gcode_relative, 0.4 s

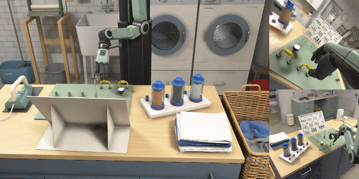R 453 -216 955, 17 -8 -98, 98 -11 17, 33, tips 19 30 149, 31 83 150, 9 83 150, -13 49 80. Camera 1926 -94 1725, -86 3 -51, 5 100 -2

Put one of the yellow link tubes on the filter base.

G91 G1 X3.2 Y-0.3 Z-20.9 A-0.5 B-0.2 C0.5 S24.3
M100 (thumb) 0.0 5.3 0.0
M100 (index) -0.7 -4.0 0.1
M100 (middle) 0.0 -5.3 -0.1
